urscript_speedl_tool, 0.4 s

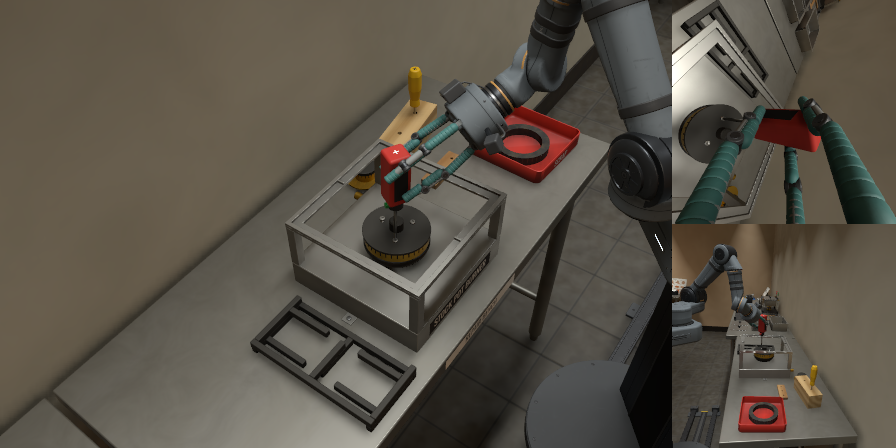R 50 800 872, -81 50 -31, -21 -75 -63, 60. Base. Camera 1087, -5 72 69, 100 7 0

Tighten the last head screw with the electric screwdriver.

speedl(in_tool([-0.017, 0.028, -0.018, -0.04, 0.08, -0.06]), a=5)
rq_move(176)
set_base([0.000, 0.000, 0.000])
